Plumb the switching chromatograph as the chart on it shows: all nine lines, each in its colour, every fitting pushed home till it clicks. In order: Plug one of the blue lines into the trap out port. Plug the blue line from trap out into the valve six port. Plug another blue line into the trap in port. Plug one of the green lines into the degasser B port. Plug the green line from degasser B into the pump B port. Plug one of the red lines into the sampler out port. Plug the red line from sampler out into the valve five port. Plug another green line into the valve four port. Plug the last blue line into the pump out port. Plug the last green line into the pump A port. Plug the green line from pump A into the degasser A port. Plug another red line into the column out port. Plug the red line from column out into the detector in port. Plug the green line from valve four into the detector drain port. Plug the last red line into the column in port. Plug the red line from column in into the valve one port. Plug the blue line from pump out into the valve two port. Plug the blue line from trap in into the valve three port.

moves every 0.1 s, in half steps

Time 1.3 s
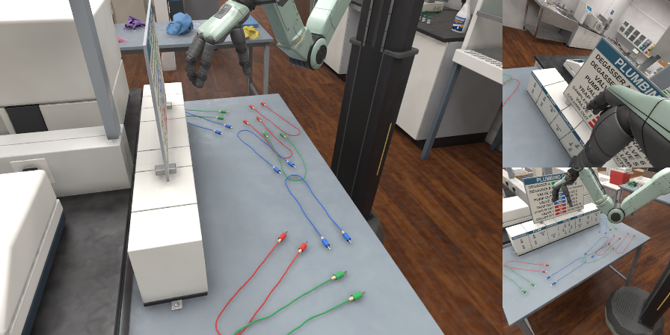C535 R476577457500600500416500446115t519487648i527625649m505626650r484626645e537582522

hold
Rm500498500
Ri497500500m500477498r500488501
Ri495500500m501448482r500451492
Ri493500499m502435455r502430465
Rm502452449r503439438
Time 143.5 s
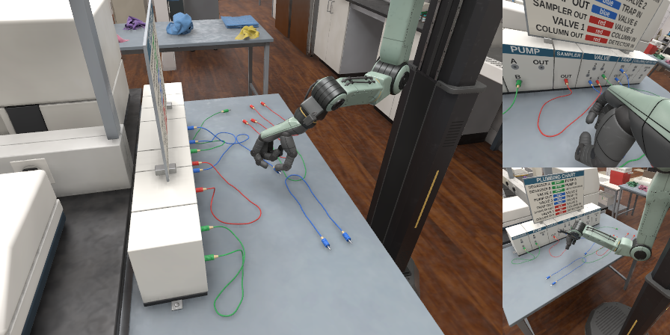C535 R510645447492595469409506542008t522537628i524577630m508552590r487549580e603600516

R591518433501448496500
R591520433501448496500
R591520431501448494500
R590520428501448494500
R590522428501448496500
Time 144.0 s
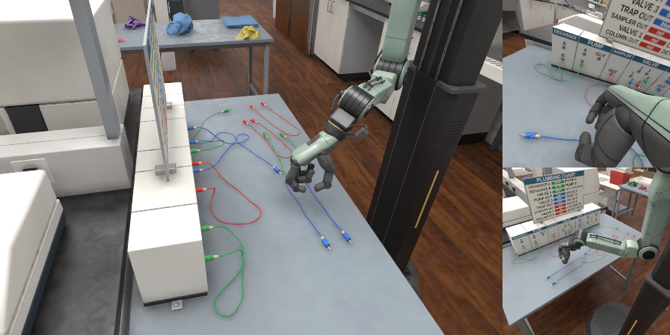C535 R536650428510596472400509496008t522537628i524577630m508552590r487549580e607600522

R589526434500450498500
R578532447500458498500
R557540465498470498500
R534542480498482498500
R514534492
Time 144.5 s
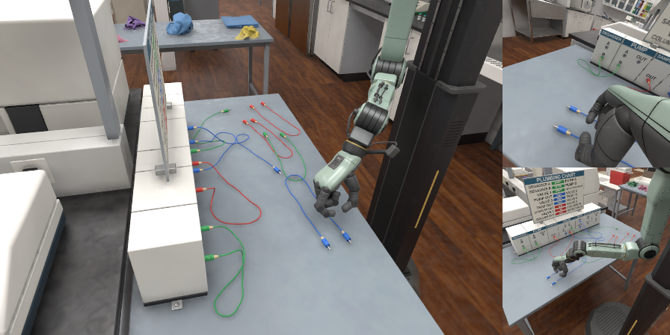C535 R552659418517596477406509468008t522537628i524577630m508552590r487549580e605600523

R502522498498498498500
hold
hold
hold
hold
R506504489495500503500
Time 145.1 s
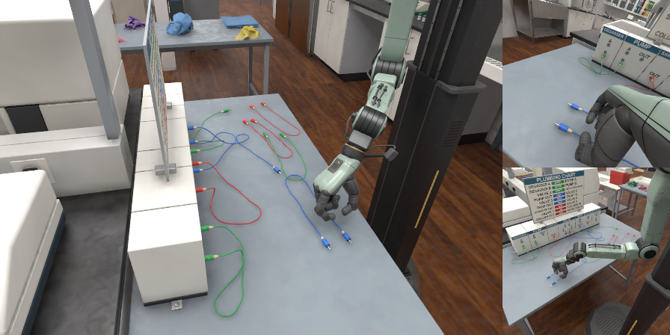C535 R552661418518596477406510467008t522537628i524577630m508552590r487549580e605600523

R510508475491500505500
R516518464487500506500
R517528458483500507500
R513536470487500506500
R507538485493500503500
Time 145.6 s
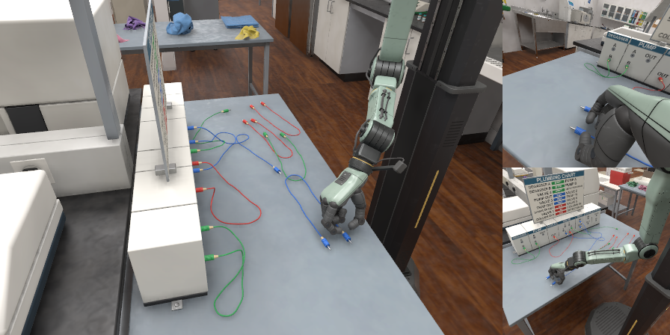C535 R555667409513593466406501466008t522537628i524577630m508552590r487549580e604600522

R501528494
R500516498t500501500i500499500
R500508500t500504500i500496500
R500506502
Ri501496501
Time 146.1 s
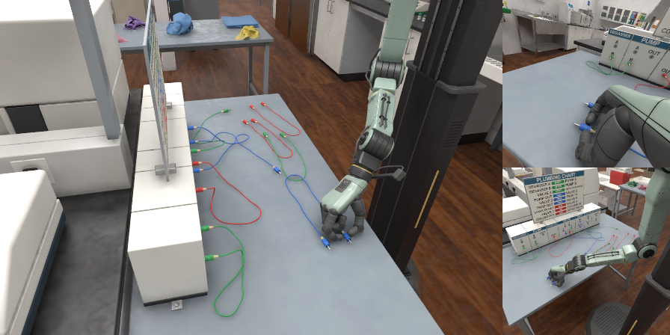C535 R555671408513593465406500467004t523540628i524574630m508552590r487549580e603600521

R500504502500500500500i501496501
Ri500496501
Rt499502501i500495500
Rt500503501i500498500
Rt500501500i500498499m500500499
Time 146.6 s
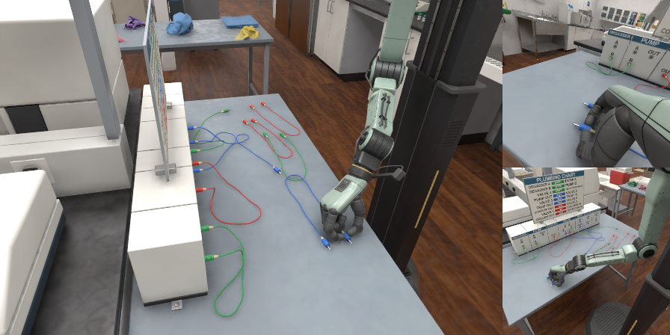C535 R555671408513593464406500467001t522541629i524569631m508552590r487549580e603600522

Rt500503498i501496497m500500497r500500497
R500502500t500506496i501493495m500500496r500500496
R500496500t501507496i502492495m500500496
R500482500t500507497i501493497m500500496r500500497
R500468502t501503499i501496499m500500496r500500497
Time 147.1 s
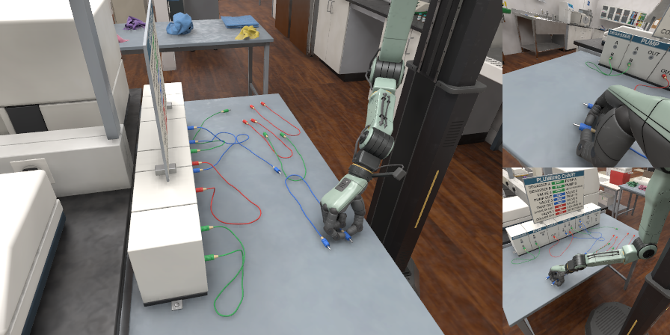C535 R555670408513593465406500467000t522542627i525568629m508552585r487549576e603600522

R493454503500504500500t500502500m500500496r500500497
R481444503499512496500m500500496r500501497
R454444506497530491500t500503499m500500496r500501497
R429450514494546487500t501505498i500495498m500500496r500501497
R413456519493558484500t501506497m500501497r500501497
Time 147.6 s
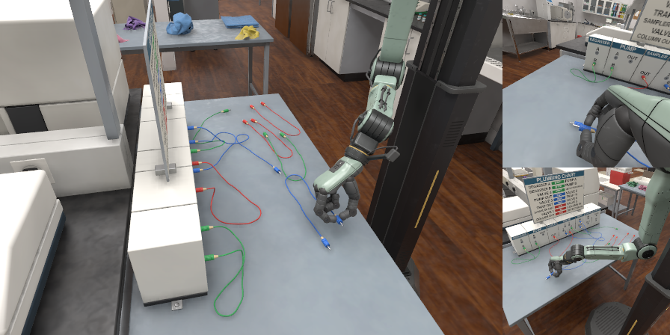C535 R546655410510591460401506487000t522542628i525568630m508552578r487550571e603600520

R407462522493566484500t502507497i501494497r500501497
R403464522492568486500t501508496i501493496m500501499r500501498
R401468521494568487500t502509496i502492496r500501499
R401470519494568489500t501508496
R400470517495570491500t502509496i502491496
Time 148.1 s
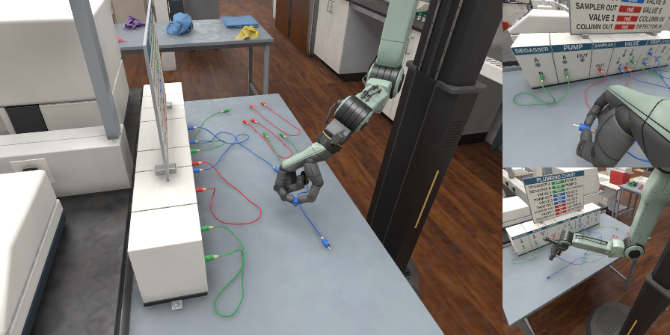C535 R519645416494587450414521546000t522542628i525568630m508554576r487551568e596600506

R398474515498570489500
R398476513500568490500
R403478511503566492500
R407480512509564493500
R415486512512558492500
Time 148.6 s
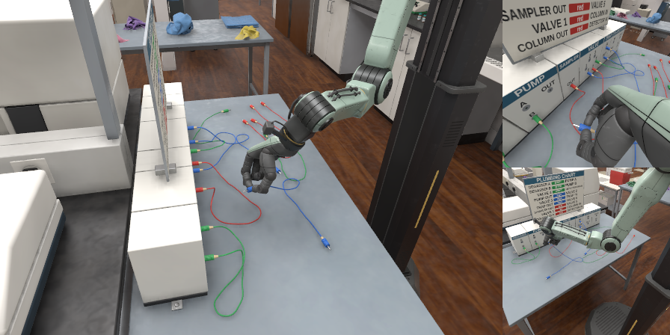C535 R492639420473588461459526587000t523542628i525567630m508554576r487551568e577593483

R425492513512552492500
R435504511511538494500
R445518503507520497500
R462522499502508500500
R478516498
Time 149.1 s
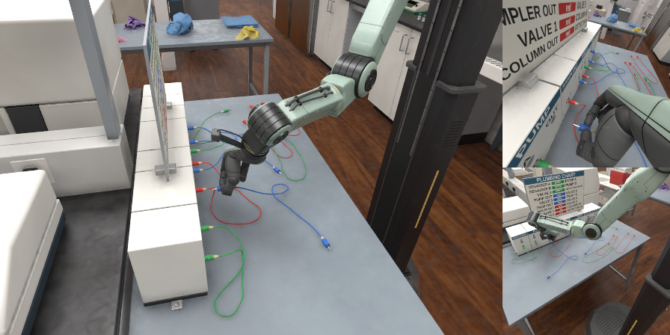C535 R475642422468592476488521597000t523542628i525567630m508554576r487551568e560582469

R490510498
Ri501492496
Rt501506498i500495498m500501499r500501499
Rt501504499i500497499
Rt501504498
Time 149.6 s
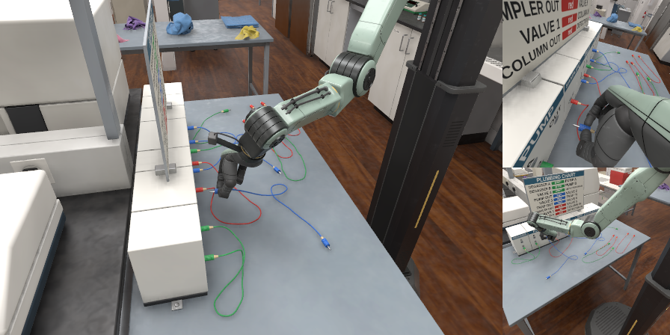C535 R473643422467591476487521597000t522542628i525568631m508555575r486552567e559581468

hold
Rt501505498i501496498
hold
hold
R494500499
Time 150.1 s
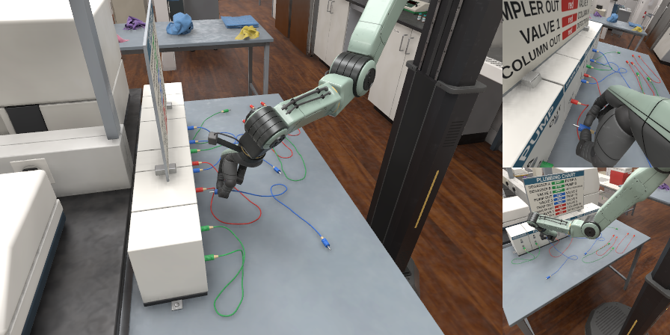C535 R473643422467591476487521597000t523542628i525568631m508555575r486552567e559581468

R487498496502498498500
R475498494502494498500
R467498492500494500500
R472498495500496500500i500495498m500499501r500499501
R480498497t500506497i500494497
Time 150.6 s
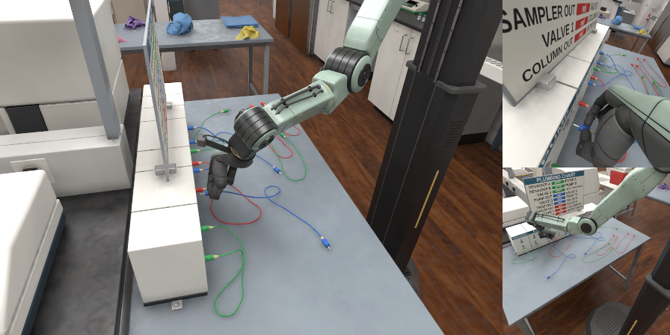C535 R467643420469592476484520597000t523542628i525568631m508554575r487552567e554577466

R486498498t500505498i500495498
R489498496
R490498496
R494500499
hold
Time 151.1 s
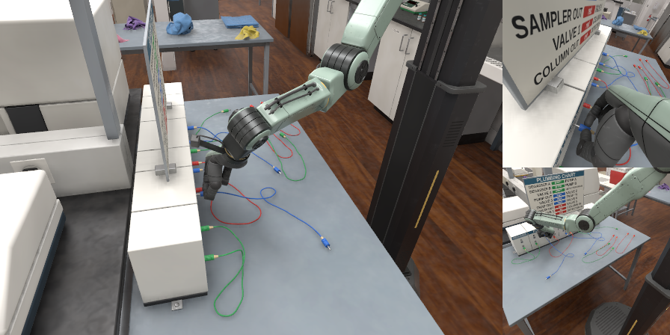C535 R464643420469592476484520597000t523543628i524568631m508554576r487551568e552575464

Rt501506497i501494497
Rt501507497
Rt501508496i501493496
R498500500500498500500t502511495i502490494
R498500500500496500500t503517491i504484490m500500501r500500501
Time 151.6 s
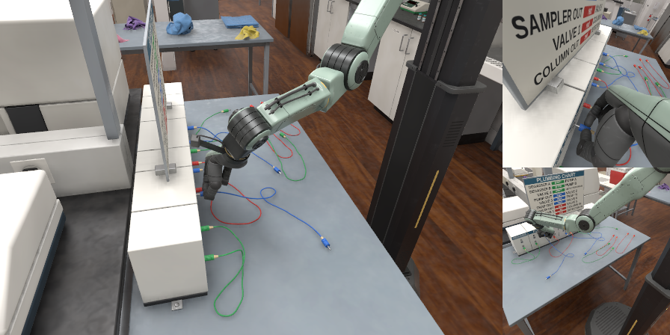C535 R464643420469592476483520597000t523543628i524568631m508554576r487551568e552575464

R498500502500494500500t504523487i505479486
R494500501500494500500
R488500498t503523486i505478485m500500499r500500499
R483498495
R479498494
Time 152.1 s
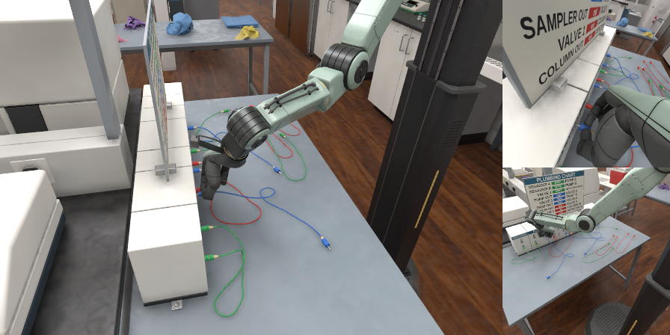C535 R463643419470592475480520596000t522544628i524568631m508554576r487551568e551574464

R477498494
R475496494
R477496494
hold
hold
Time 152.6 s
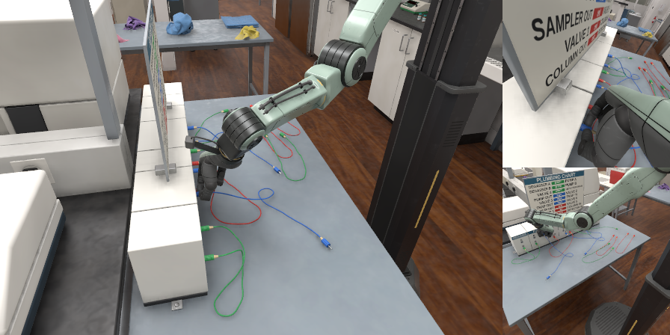C535 R461643419470592475480520596000t521544628i524568631m508554576r487551568e549572463

Rt502512494i502488493
R487496496t500500499i500499500
Rt500499500i500501500
Rt501499500
Rt501499500i500501500
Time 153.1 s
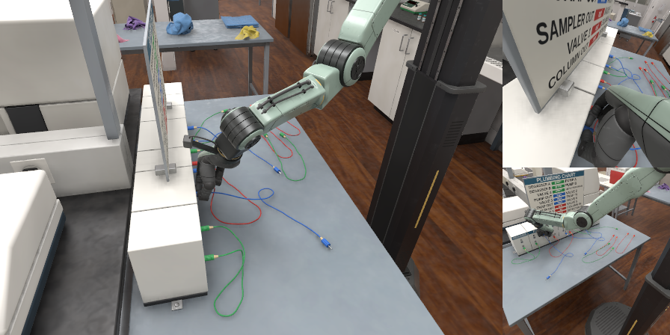C535 R460643419470592475480520596000t520543628i524569631m508554576r487551568e549572463

Rt501499500i500502500
Rt500495500i499506500m500500501r500500501
R494500499t501494500i499508499m500499506r500498506
Rt501496501m500500507r500499506
Rt501500500i499506500m500500507r500499506
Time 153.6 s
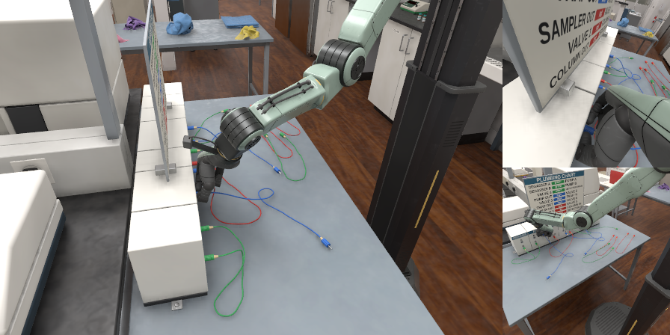C535 R460643418470592475480520596007t521537628i524575630m508553581r487550572e548572463

Rm500500507r500499506
R500500502t501502499i500498500m500499506r500499506
R504498503t501506498i501493498m500499501r500499501
R508498501t502509496i502489496m500500496r500500496
R513490504t502509496i502490496m500500496r500500496
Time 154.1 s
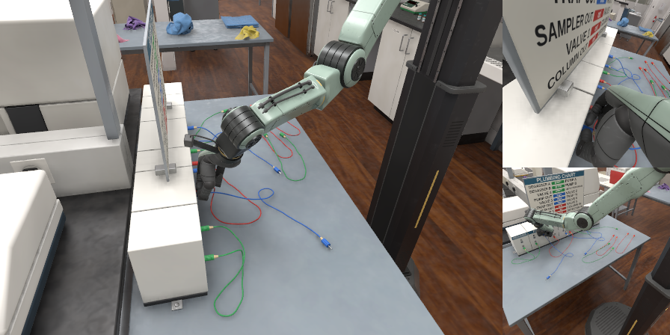C535 R460642419470592474480520596000t522542627i525571628m508552586r487549576e549573463

R521478510t500495502i499504502m500500503r500500503
R530466513t499490503i498510504m500500506
R539456521498502502500t499490504i498510504m500499504
R546462540495508503500m500500502
R545480569493516507500
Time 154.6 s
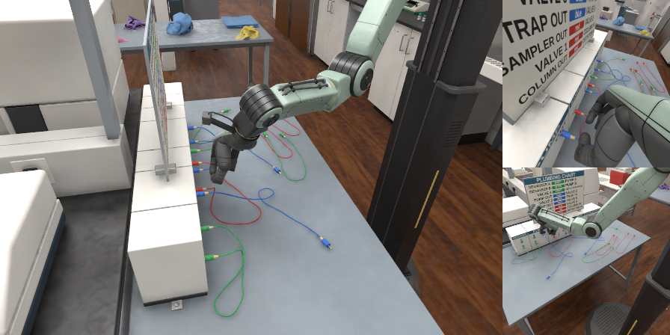C535 R470633426467590473483522596009t522536629i523577631m508552589r487549579e558582471

R543500593492522509500
R545512605492526509500
R546516608492528509500
R546518610495528507500
R546520608497528506500
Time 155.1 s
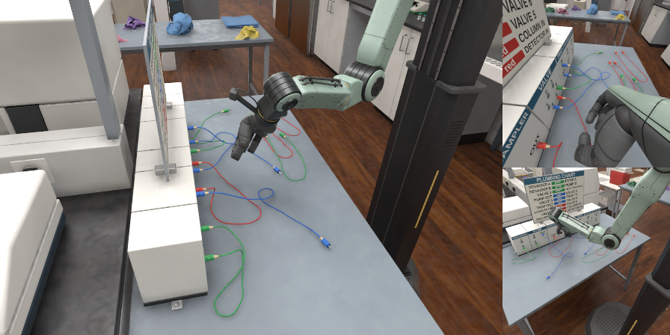C535 R482635455454585476504529596010t522536629i523577631m508552590r487549579e574595490

R546522608499530504500
R544522607500532502500
R543522605502532500500
R543524605502534500500
R543524605504536499500
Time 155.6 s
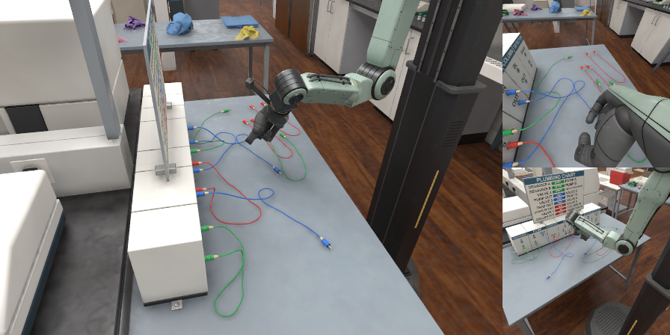C535 R493641481448584489529530591010t522536629i523577631m508552590r487549579e588599504

R541524605505536497500
R539526604505538497500
R539528604507540497500
R537528604507542495500
R537530600507542493500
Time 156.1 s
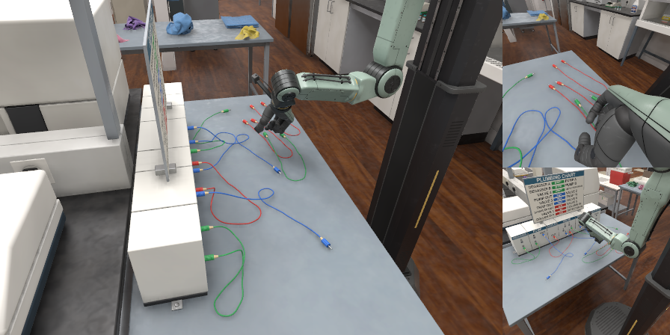C535 R505649514451586513563525573010t522536629i523577631m508552590r487549579e596600510

R538530596509542493500
R535536579510538492500
R525544553506530487500
R513542529504520487500
R504530511504510490500
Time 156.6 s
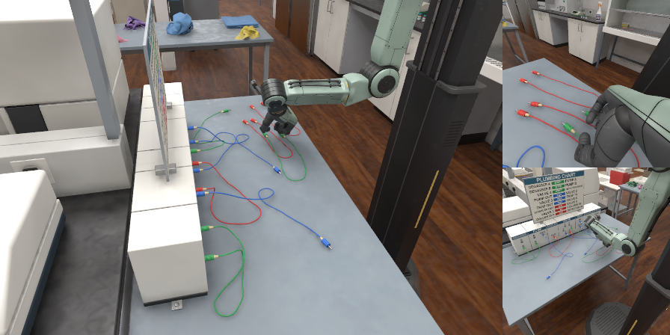C535 R512659530465589530583514555010t522536629i523577631m508552590r487549579e593600511

R502516500501506494500
R500506498500502498500
hold
hold
hold
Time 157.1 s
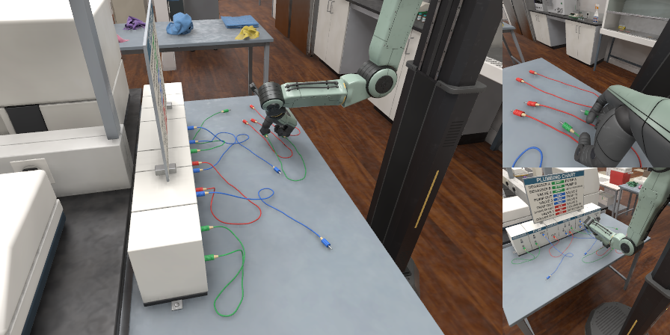C535 R513661530467589530584513554010t522536629i523577631m508552590r487549579e591600510

hold
hold
R498500500
hold
hold
hold
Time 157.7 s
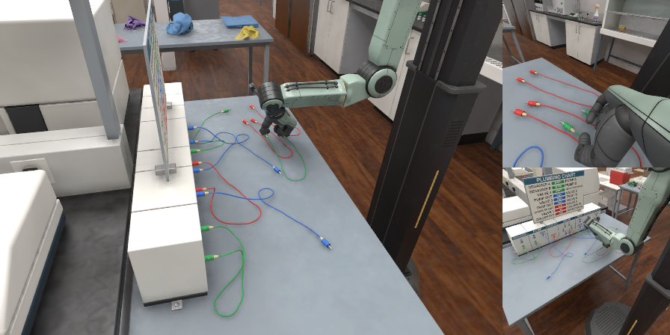C535 R512661530467589530584513554010t522536629i523577631m508552590r487549579e591600510

R494502511501500496500t500499500
R490504525501500492500
R484510536502500488500
R479518541503500484500
R485530530501502484500
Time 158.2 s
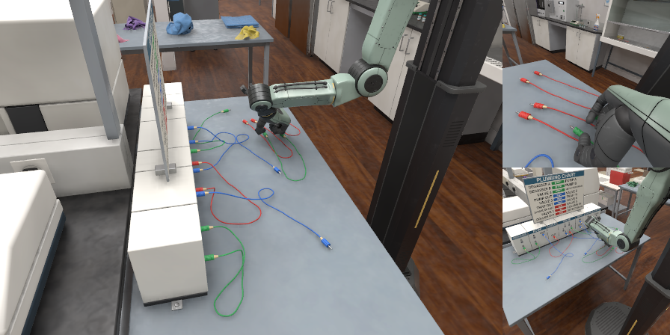C535 R509664538476592532584503553011t522535629i523577631m508552590r487549579e584599510

R491538515500502490500
R497532504501502496500
R502520500t500502500i500498500
R500510498500500500500t500505500i501495500
Ri501495500
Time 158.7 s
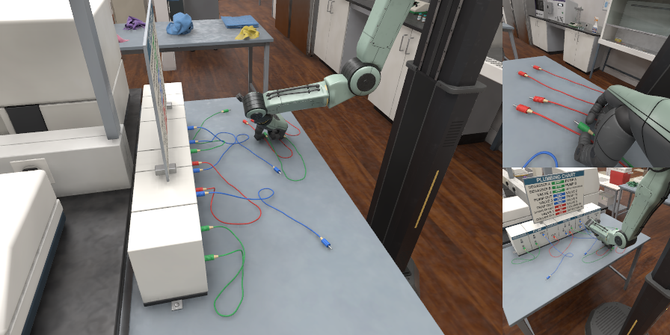C535 R508670539480593532585500552006t523538629i524574631m508552590r487549579e578598510

Ri501494500
Ri500495500
Ri500495500
Rt500502500i501494500
Rt500500499i501498499
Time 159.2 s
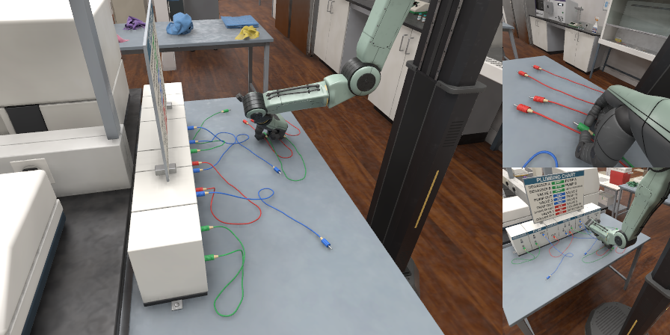C535 R508670539480593532585500552001t523539629i525568632m508552590r487549579e578598510

Rt500504498i501495497m500500498r500500498
Rt500508497i501493496m500499496r500500496
hold
Rm500500496r500500497
R500498500t501509496i502491495m500500496r500500497
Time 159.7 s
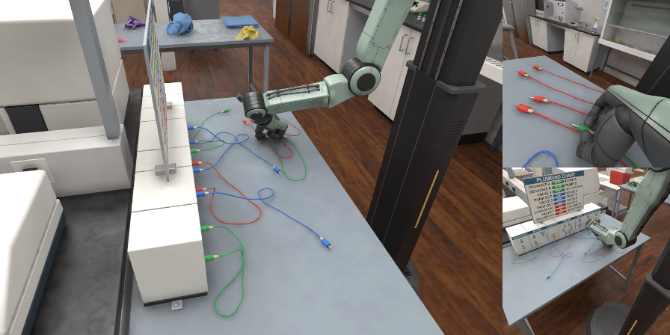C535 R508670539480593532585500552000t522541628i525566631m508552585r487549575e578598510

R500494500t501510496m500500496r500500497
R500486500m500500496r500501497
R500478500i501490495m500500496r500501497
R502468500501498504500
R502456502501494508500m500501497r500501497
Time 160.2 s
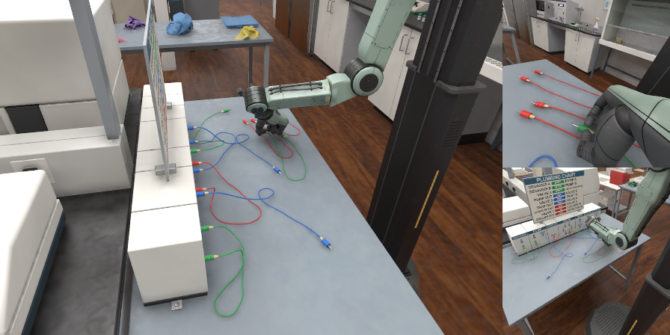C535 R508664539478592532584502554000t522542628i525566631m508551579r487550571e581598510

R502458502500492510500
R500468502501494508500
R500482500501496504500m500501498r500501498
hold
hold
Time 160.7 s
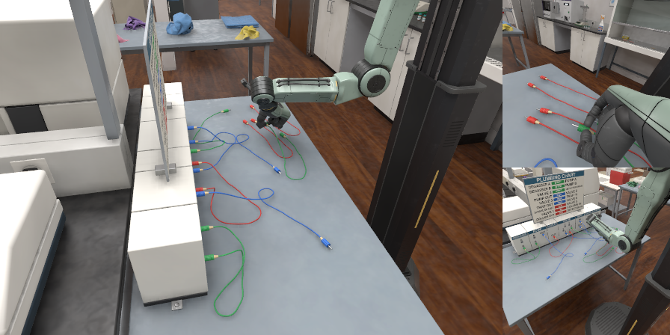C535 R508658539472591531582506557000t522542629i525566631m508553576r487551567e586599510

hold
R500498498500500502500
R496496487499496504500
R491494468497488504500
R484486438493478507500
